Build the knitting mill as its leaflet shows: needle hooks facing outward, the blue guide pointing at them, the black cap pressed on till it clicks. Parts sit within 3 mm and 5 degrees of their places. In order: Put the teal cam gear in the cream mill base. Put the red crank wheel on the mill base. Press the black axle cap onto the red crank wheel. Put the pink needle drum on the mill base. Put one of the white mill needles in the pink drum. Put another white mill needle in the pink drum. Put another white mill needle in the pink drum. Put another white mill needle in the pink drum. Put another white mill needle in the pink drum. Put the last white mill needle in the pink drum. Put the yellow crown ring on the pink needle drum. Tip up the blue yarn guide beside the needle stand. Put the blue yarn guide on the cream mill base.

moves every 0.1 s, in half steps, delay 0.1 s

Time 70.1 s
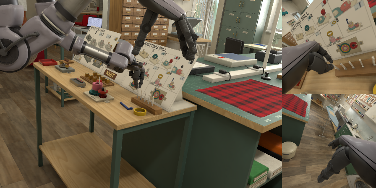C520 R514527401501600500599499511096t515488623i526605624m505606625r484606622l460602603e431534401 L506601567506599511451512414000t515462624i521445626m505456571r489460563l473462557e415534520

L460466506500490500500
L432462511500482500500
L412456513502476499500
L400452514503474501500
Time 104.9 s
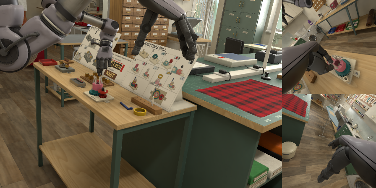C520 R514527401501600500599499511096t515488623i526605624m505606625r484606622l460602603e431534401 L457595583503600490504510599000t515464624i521446625m505457570r489459562l473462556e402512573

L500510500
hold
hold
Lt500498499i500501499
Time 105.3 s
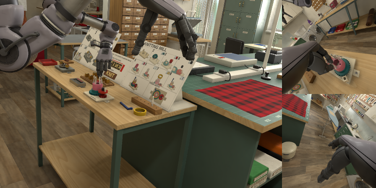C520 R514527401501600500599499511096t515488623i526605624m505606625r484606622l460602603e431534401 L457597583503600491504509600000t515464624i521446625m505457570r489459562l473462556e403513572

L498500501t500499500i500501500
Lt500501500i500499500
L500498500
L500498500t500501500i500499500
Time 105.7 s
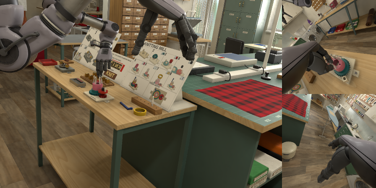C520 R514527401501600500599499511096t515488623i526605624m505606625r484606622l460602603e431534401 L457597583503600491504509600000t515464624i521446626m505457570r489459562l473462556e403513572

L500496500t500502500i500499500
L501486502t500503500i500497500
L501474502t500504500i500495500m500500501r500500501l500500501
L500460500t500502500m500500502r500501502l500500502
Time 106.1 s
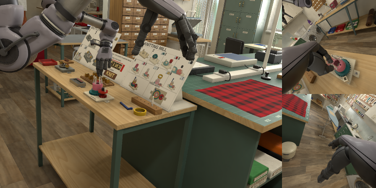C520 R514527401501600500599499511096t515488623i526605624m505606625r484606622l460602603e431534401 L457595583503600491504509600002t515467624i521443625m505457570r489459562l473462556e402512573

L500448500i500497500m500500503r500501503
L501446502l500501502
L501450502m500500502r500500502
L500470500
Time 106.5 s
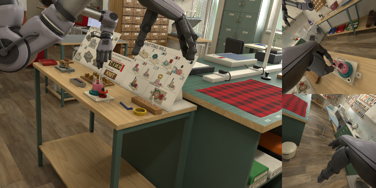C520 R514527401501600500599499511096t515488623i526605624m505606625r484606622l460602603e431534401 L457584584502600491504509600005t515468624i522440625m505457573r489460565l473462559e396506579

hold
hold
hold
B501501500
B507505501
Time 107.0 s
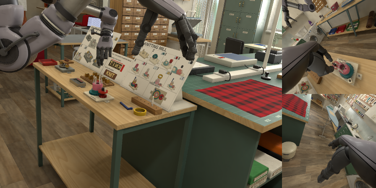C520 R514527401501600500599499511096t515488623i526605624m505606625r484606622l460602603e431534401 L457582584502600491504509600005t515468624i522440625m505457574r489460566l473463559e395503581

B518513502
B531522503
B541528503
B544530503
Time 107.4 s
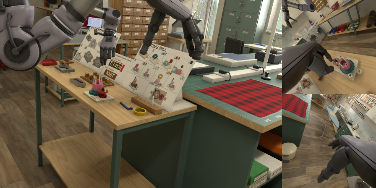C520 R521528407501600500599499511096t515488623i526605624m505606625r484606622l460602603e438534407 L463582589502600491503509600005t515468624i522440625m505457574r489460566l473463559e401503587

B543531504
B537527504
B527519502
B515510501
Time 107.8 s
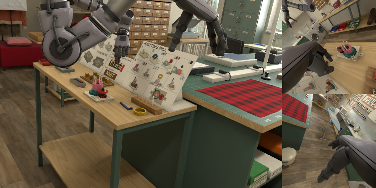C520 R539527424501600500599499512096t515488623i526605624m505606625r484606622l460602603e455534422 L479581606503600491502509600005t515468624i522440625m505457574r489460566l473463559e416503602

hold
hold
hold
hold
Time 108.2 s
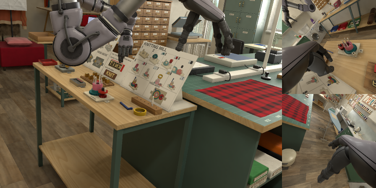C520 R542527427501600500599499513096t515488623i526605624m505606625r484606622l460602603e459534426 L481582609502600491502509600005t515468624i522440625m505457574r489460566l473463559e419503605

hold
hold
L513504481500492500500
L527508460500482500500
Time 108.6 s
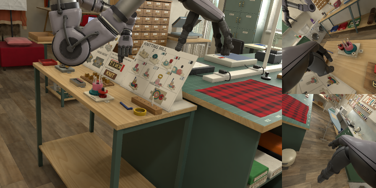C520 R542527427501600500599499513096t515488623i526605624m505606625r484606622l460602603e459534425 L481582608503600491502509600005t515468624i522440625m505457574r489460566l473463559e419503605

L543514436498470501500
L554518423497464499500
L560520410497458499500
L563520405497456499500
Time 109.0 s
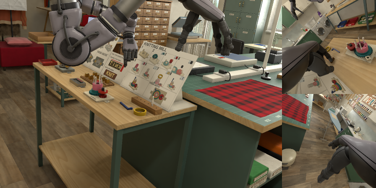C520 R542527427501600500599499513096t515488623i526605624m505606625r484606622l460602603e459534425 L490584596504599491482510598005t515468624i522440625m505457574r489460566l473463559e418508600

L565520407499456498500
L567520404499456498500
L566520402497454499500
L567520404497454499500
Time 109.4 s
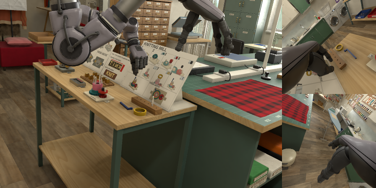C520 R542527427501600500599499513096t515488623i526605624m505606625r484606622l460602603e459534425 L504589576507599491451511587005t515468624i522440625m505457574r489460566l473463559e417521584

L567520404500456500500
L567520404500456500500
L559520413500460500500
L550520426500466500500
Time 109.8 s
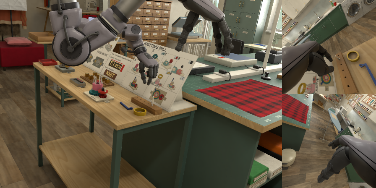C520 R542527427501600500599499513096t515488623i526605624m505606625r484606622l460602603e459534426 L518593555509599492425512565005t515468624i522440625m505457574r489460566l473463559e421533557

L533524450502478499500
L514528477502490499500
L501524496
L500512500
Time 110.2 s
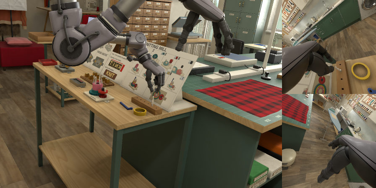C520 R542527427501600500599499513096t515488623i526605624m505606625r484606622l460602603e459534425 L526599544510599494415512551005t515468624i522440625m505457574r489460566l473463559e427535540

L500504500
hold
hold
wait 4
L498514501
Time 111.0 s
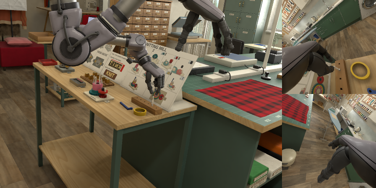C520 R542527427501600500599499513096t515488623i526605624m505606625r484606622l460602603e459534425 L526600544510599494415512551005t515468624i522440625m505457574r489460566l473463559e427535540

L498526501499500498500
L499524503
L501518502
hold
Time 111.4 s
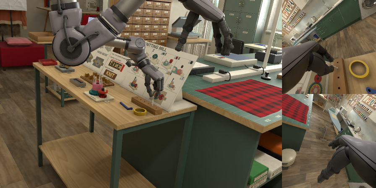C520 R542527427501600500599499513096t515488623i526605624m505606625r484606622l460602603e459534425 L525604544511599493415512551005t515468624i522440625m505457574r489460566l473463559e427535541

L499502498
hold
L500500500t501497500i500503500
Lt501495500i500504500
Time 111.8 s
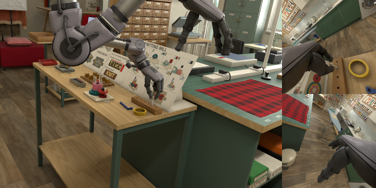C520 R542527427501600500599499513096t515488623i526605624m505606625r484606622l460602603e459534425 L525605544511599493415513551005t515468624i522440625m505457574r489460566l473463559e428535541

Lt500495500i499505500
Lt500496500i500505500
Lt500496500i500505500
Lt500496500i500505500
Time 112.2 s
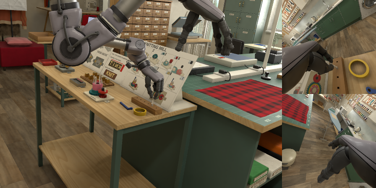C520 R542527427501600500599499513096t515488623i526605624m505606625r484606622l460602603e459534425 L525605544511599493415513551000t515463624i521445626m505457574r489460566l473463559e428535541

Lt500499500i500503500
Lt501498499i500504498m500500499r500500499l500500499
Li500503498m500500498r500500498l500499498
Lt501494499i500505499m500500497r500500497
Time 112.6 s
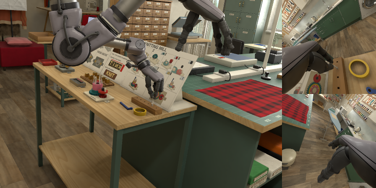C520 R542527427501600500599499513096t515488623i526605624m505606625r484606622l460602603e459534425 L525605544511599494415513551000t515462625i521447626m505457574r489460566l473463559e428535541

hold
hold
hold
L500488500
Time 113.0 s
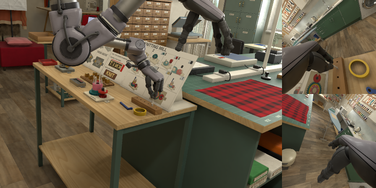C520 R542527427501600500599499513096t515488623i526605624m505606625r484606622l460602603e459534425 L525605544511599494415513551000t515461625i521447626m505457571r489460563l473462557e428535541

L500474500
L500468500
L500464500
L500458500
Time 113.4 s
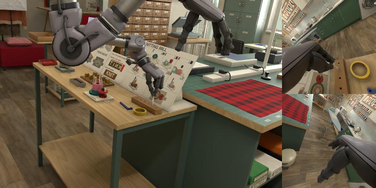C520 R542527427501600500599499513096t515488623i526605624m505606625r484606622l460602603e459534425 L525601544511599494415513551000t515461625i521447626m505457571r489460563l473462557e426535541

L500448500
L500424500
L499402503
L482400510500510500500
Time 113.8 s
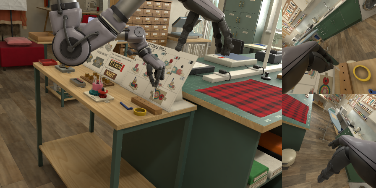C520 R542527427501600500599499513096t515488623i526605624m505606625r484606622l460602603e459534425 L525588544511599494415513551000t515461625i521447626m505457571r489460563l473462557e424535540

L462410520500524500500
L432452538501544502500
L407490552501560502500
L394508558499566503500
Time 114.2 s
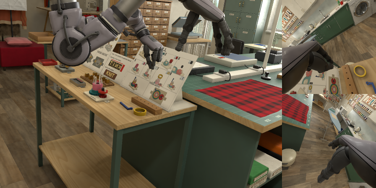C520 R542527427501600500599499513096t515488623i526605624m505606625r484606622l460602603e459534425 L517571548510599493426512566000t515461625i521447626m505457571r489460563l473462557e417533554

L392510558498568501500
L396510557498566501500
L392512558499568503500
L394510558499568503500
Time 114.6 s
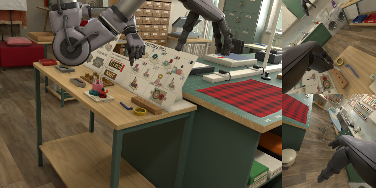C520 R542527427501600500599499513096t515488623i526605624m505606625r484606622l460602603e459534425 L494572561505599490466511593000t515461625i521447626m505457571r489460563l473462557e406516587

L392510558499570503500
L394510558499566503500
L394510558499566503500
L405512550499560503500
